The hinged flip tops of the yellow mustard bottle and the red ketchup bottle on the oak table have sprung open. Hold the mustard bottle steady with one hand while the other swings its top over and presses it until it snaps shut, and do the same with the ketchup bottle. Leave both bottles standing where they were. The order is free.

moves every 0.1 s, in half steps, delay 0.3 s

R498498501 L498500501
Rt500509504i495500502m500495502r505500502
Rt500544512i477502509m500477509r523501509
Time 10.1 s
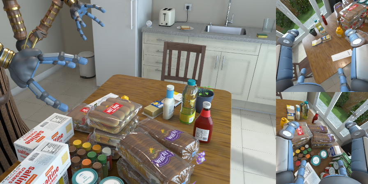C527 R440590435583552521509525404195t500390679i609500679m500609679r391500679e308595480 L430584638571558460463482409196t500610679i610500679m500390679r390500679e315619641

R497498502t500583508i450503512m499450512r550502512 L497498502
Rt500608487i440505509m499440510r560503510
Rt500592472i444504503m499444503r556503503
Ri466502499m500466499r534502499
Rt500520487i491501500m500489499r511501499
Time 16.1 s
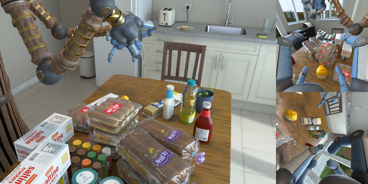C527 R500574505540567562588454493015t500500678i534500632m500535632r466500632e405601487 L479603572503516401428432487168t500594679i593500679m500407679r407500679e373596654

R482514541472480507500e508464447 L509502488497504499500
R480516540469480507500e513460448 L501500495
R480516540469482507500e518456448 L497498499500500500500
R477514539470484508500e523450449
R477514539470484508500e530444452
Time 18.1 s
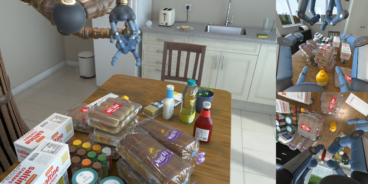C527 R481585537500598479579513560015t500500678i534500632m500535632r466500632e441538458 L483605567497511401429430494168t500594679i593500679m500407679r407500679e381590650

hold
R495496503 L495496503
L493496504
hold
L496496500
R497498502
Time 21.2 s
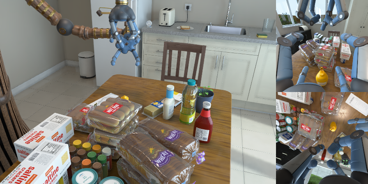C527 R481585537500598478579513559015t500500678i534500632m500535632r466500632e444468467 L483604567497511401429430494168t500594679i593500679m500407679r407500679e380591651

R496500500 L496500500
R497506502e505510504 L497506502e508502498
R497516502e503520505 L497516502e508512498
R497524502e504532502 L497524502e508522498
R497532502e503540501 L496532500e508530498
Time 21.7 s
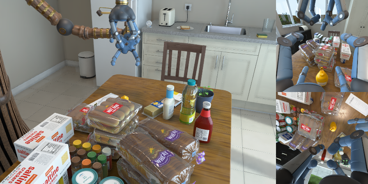C527 R481585537500598479579513560015t500500678i534500632m500535632r466500632e444469467 L483605567497511401429430494168t500594679i593500679m500407679r407500679e381591651

R497540499e504548502 L496540500e508534498
R497548499e505552501 L496548500e508534498
R496548500e508554502 L497548502e508532498
R497542502e505548501 L497542502e508532498
R497536502e504544502 L496536500e508532498
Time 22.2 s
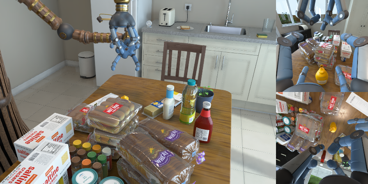C527 R481595537500598479579513560015t500500678i534500632m500535632r466500632e444479467 L483615567497511401429430494168t500594679i593500679m500407679r407500679e381601651

R495534503e504542502 L496534500e508532498
R495536503e504544502 L497536502e508532498
R497534502e503544501 L497536502e508534498
R497536499e503544501 L497538499e508534498
R497540499e504546502 L497540499e508534498
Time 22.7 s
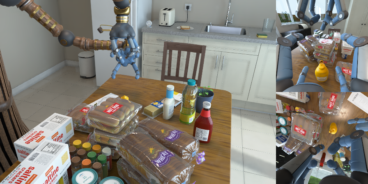C527 R481607537500598479579513560015t500500678i534500632m500535632r466500632e444491467 L482627567497511401429430494168t500594679i593500679m500407679r407500679e381612650

R498538501e504546502 L496536500e506534499
R497534502e504544502 L497534502e506534499
R497536502e504544502 L497536502e506534499
R496540500e504546502 L496540500e506534499
R496540500e504546502 L496540500e508534498
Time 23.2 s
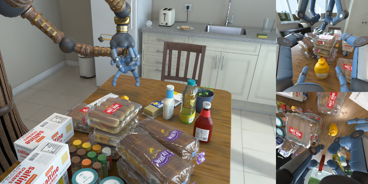C527 R481618537500598479579513560015t500500678i534500632m500535632r466500632e444502467 L483638567497511401429430494168t500594679i593500679m500407679r407500679e381624650

R497540502e504546502 L497538502e508534498
R498538501e504546502 L498538501e508534498
R498536501e503544501 L498536501e507534500
R497536502e503544501 L496536500e507534500
R497536502e503544501 L496536500e506534499
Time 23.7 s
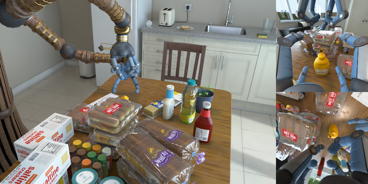C527 R481630537500598479579513560015t500500678i534500632m500535632r466500632e444514467 L482650567497511401429430494168t500594679i593500679m500407679r407500679e381635650

R497538499e504546502 L497538502e505534497
R497538499e503546501 L497538502e508534498
R497536502e503544501 L497536499e506534499
R497528502e501538502 L497528499e507534500
R497518502e499528503 L497518502e505528501
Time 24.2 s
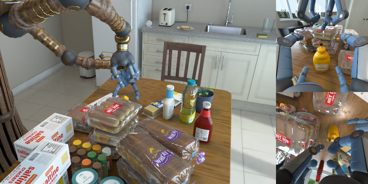C527 R481641537500598479579513560015t500500678i534500632m500535632r466500632e444525467 L482661568497511401429430494168t500594679i593500679m500407679r407500679e381646650

R497510499 L497510502e506514499
R497502499
hold
hold
hold
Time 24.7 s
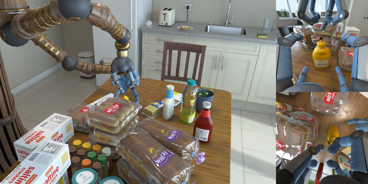C527 R481647537500598479579513560015t500500678i534500632m500535632r466500632e443530467 L482667567497511401429430494168t500594679i593500679m500407679r407500679e381653651

hold
R498510501500498500500e508520498 L496500486
R499520498500494500500e510542489 L497502467502500499500
R500526496501494502500e510556482 L498510453503502501500
R500528496501494502500e510546489 L497518448504502500500
R501530497e511534498 L495530449504500500500
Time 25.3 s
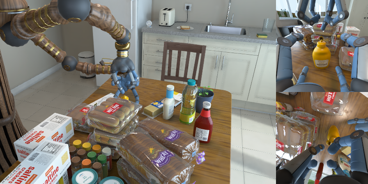C527 R481649537500598479578513561015t500500678i534500632m500535632r466500632e444534465 L482667565497511401429430494168t500594679i593500679m500407679r407500679e381653649

R498530501e511526503 L495538456503500501500
R497524499 L497542467
R497520499 L498540480t500496500i498500500m500502500r502500500
R497516499 L496534489t500497500
R497512499 L496524493t500494501i493500501m500507501r507500501
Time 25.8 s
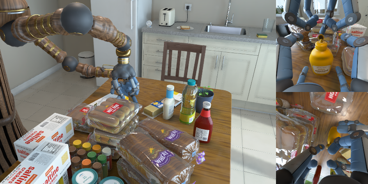C527 R481657536500598479576514563015t500500678i534500632m500535632r466500632e446543464 L482676551495514401429430493168t500594679i593500679m500407679r407500679e384651642

R497504499 L495512496502500499500t500498500i497500500m500503500r503500500
Lt500499500i497500500m500503500r503500500
Lt500502499i500500499m500500499r500500499
Lt500500501i498500500m500502500r502500500
Lt500495501i492500501m500508501r508500501
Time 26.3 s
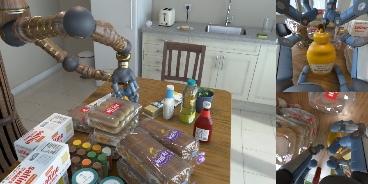C527 R481661536500598479576513563015t500500678i534500632m500535632r466500632e447545464 L482683549495515401429430493158t500589679i588500680m500412680r412500679e385650640

Lt500495500i496500500m500504500r504500500
Lt500496499i496500499m500504499r504500499
Lt500497499i497500499m500503499r503500499
Li496500500m500504500r504500500
Lt500497500i495500500m500505500r505500500
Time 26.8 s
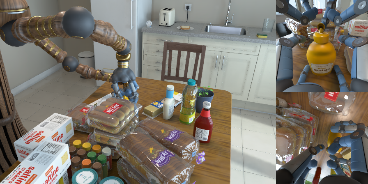C527 R482661536500598479576513563015t500500678i534500632m500535632r466500632e446545464 L482683549496515401429430493146t500584679i581500679m500419679r419500679e385650640

Lt500496500i495500500m500505500r505500500
Lt500495500i495500500m500505500r505500500
Li495500500m500505500r505500500
Lt500497500i495500500m500501500r505500500
Lt500497500i495500500m500499500r505500500
Lt500496500i495500500m500499500r505500500
Lt500495500i495500500r499500500
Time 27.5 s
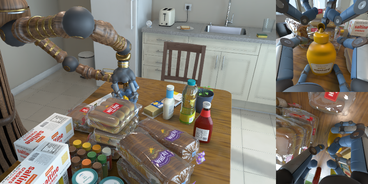C527 R482661536500598479576513563015t500500678i534500632m500535632r466500632e447545464 L482683549496515401429430493135t500578679i574500679m500424679r426500679e385650640

Lt500495500i495500500r499500500
Lt500495500i495500500
Lt500495500i495500500
Lt500495500i495500500
Lt500495500i495500500
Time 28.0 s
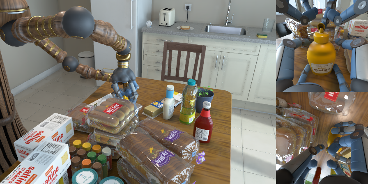C527 R482661536500598479576513563015t500500678i534500632m500535632r466500632e447545464 L482683549496515401429430493129t500571679i567500679m500423679r427500679e385650640

Lt500495500i499500500
Lt500495500i501500500
Lt500495500
Lt500495500
Lt500499500
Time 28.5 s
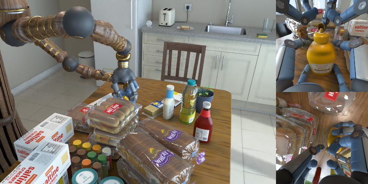C527 R482661536500598479576513563015t500500678i534500632m500535632r466500632e447545464 L482683549496515401429430493121t500563679i564500679m500423679r427500679e385650640

Lt500498500i494500499m500506500r505500500
Lt500495499i489500499m500511500r510500500
Lt500492499i486500498m500514500r514500499
Lt500492498r511500499
Lm499510499r510499499
hold
Li489501498
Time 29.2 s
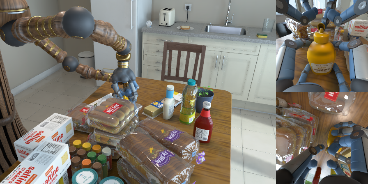C527 R481661536500598479576513563015t500500678i534500632m500535632r466500632e447545464 L482683549496515401429430493113t500560679i562500679m501427679r431501679e385650640

Lm498508499
R498492508
R498486513
R496480514
R496478514
R498478515
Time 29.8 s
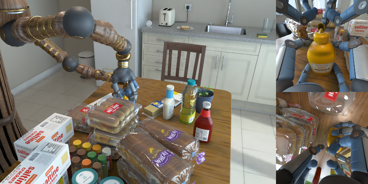C527 R482660537500598479576513563015t500500678i534500632m500535632r466500632e447544464 L482683548496515401429430493112t500560678i562500679m501428679r431502679e385650640

R499480517 Li489502498r510498499
R498484520
R497488523
R498494524e515500521
R499498526
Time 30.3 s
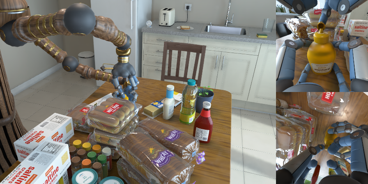C527 R482655541500598479576513563015t500500679i534500632m500535632r466500632e448542467 L482683549496515401429430493112t500560678i562500679m501428679r431502679e385650640

R498502524 Li489503498m497507500
R498504520
R498508513
R499512505
R498514501
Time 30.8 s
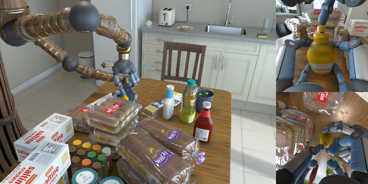C527 R482654547500598479576514563015t500500678i534500632m500535632r466500632e451542472 L482683549496515401429430493112t500560678i561500679m501429679r431502679e385650640

R498518501t500500501
R498522501
R500524500t500496503 Li489505498r509497499
Rt500497502
Rt500491505
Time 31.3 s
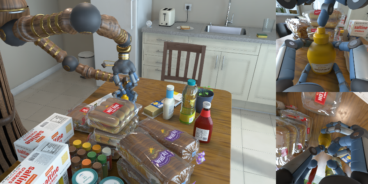C527 R481654548500598479576514563011t500504676i534500632m500535632r466500632e452543473 L482682549496514401429430493111t500559678i561500679m501429679r431502679e385649640

Rt500489506 L498500497
R500524500t500486507
Rt500491504 L498500501500500500500
R499526498t500492503
Rt500492503
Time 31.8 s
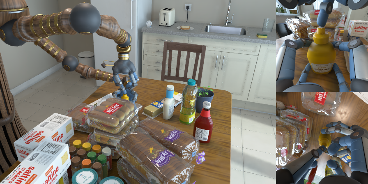C527 R482654548500598479576513563010t500505677i534500632m500535632r466500632e452543472 L482682549496514401429430493111t500559678i561500678m501429679r431502679e386649640

Rt500490505
Rt500492504 Li489506498m497506499
R500518500t500491505 Lt500496499i493504499m498504499r506498499
R500502500 Lt500499500i498501500m500501500r501500500
R502482499501502497500t500491506 Lt500501500i501500500m500499500r499500500
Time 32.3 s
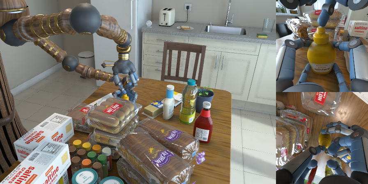C527 R482655548500598479576513563011t500504675i534500632m500535632r466500632e452544472 L482682549496514401429430493111t500559678i562501678m501429679r431502679e386649640

R503460494502508492500t500492505 L498496501i501499500m499498500r498499500
R509442483505514488500t500500501e473460479 Lt500500499i501499500m499497500r498498500
R521442469505520485500t500505498e466466467 Lt500501500i502499500m499496500r497498500
R535448456507526484500t500506497e464502447 Lt500509500i509500500m499493500r493498500
R544456448509528483500e462522439 L498500501t500518500i514500500m499488500r488498500
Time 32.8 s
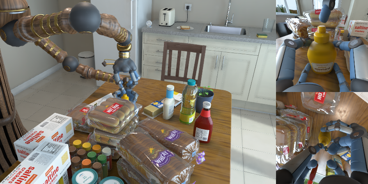C527 R483649547503598481579510560021t500494682i534500632m500535632r466500632e448538469 L483683549496514401429430493115t500562678i564501679m501428679r429503679e385650640

R547460446510528482500 L498494501t500520500i518500500m499485500r485499500
R548464448510528482500 L497476506t500518500i518500500m500483500r483499500
R549464450510526482500 L495456512503500498500t500515501i517500500m500483500r484500500
R549468450512526481500e466502467 L496438516507498496500m500490500r490500500
R551470449512528481500e467502468 L499426522511496496500t500506500m500497499r497500499
